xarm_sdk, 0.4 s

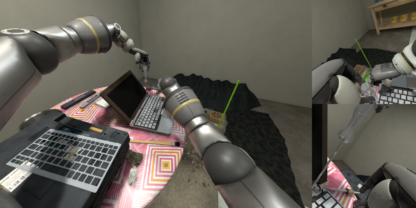R 916 237 67, 32 28 -90, 85 34 41, 7, tips 13 25 105, 13 53 106, 6 37 62, -8 34 55, -18 33 50. L 875 300 197, -19 -30 -93, -77 64 -5, 8, tips 13 -24 104, 13 -51 105, 5 -38 52, -9 -36 47, -18 -35 43. Camera 413 35 386, 72 32 -61, 40 -91 0
right.set_servo_cartesian([916.3, 237.2, 66.7, 155.7, -7.3, 114.9])
right.set_gripper_position(76)
right.move_thumb(12.7, 25.2, 104.6)
right.move_index(12.9, 53.1, 105.7)
right.move_middle(5.6, 36.8, 61.9)
right.move_ring(-8.4, 34.2, 55.2)
right.move_little(-18.1, 33.1, 50.1)
left.set_servo_cartesian([874.7, 300.3, 197.4, -177.0, -20.8, -130.9])
left.set_gripper_position(85)
left.move_thumb(13.3, -24.2, 104.0)
left.move_index(12.9, -51.4, 105.4)
left.move_middle(5.5, -38.3, 52.3)
left.move_ring(-8.7, -36.1, 47.2)
left.move_little(-18.3, -34.7, 43.0)

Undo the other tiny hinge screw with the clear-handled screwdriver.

right.set_servo_cartesian([916.3, 237.0, 66.8, 155.7, -7.3, 114.9])
right.set_gripper_position(74)
right.move_thumb(13.0, 25.8, 104.2)
right.move_index(12.7, 53.3, 105.8)
right.move_middle(5.6, 36.7, 61.9)
right.move_little(-17.9, 33.2, 50.2)
left.set_servo_cartesian([874.7, 300.3, 197.5, -177.0, -20.8, -130.9])
left.set_gripper_position(0)
left.move_thumb(14.5, -34.3, 101.9)
left.move_index(14.9, -40.6, 101.6)
left.move_middle(5.4, -38.3, 52.3)
left.move_ring(-9.0, -35.5, 46.9)
left.move_little(-17.8, -34.0, 43.8)
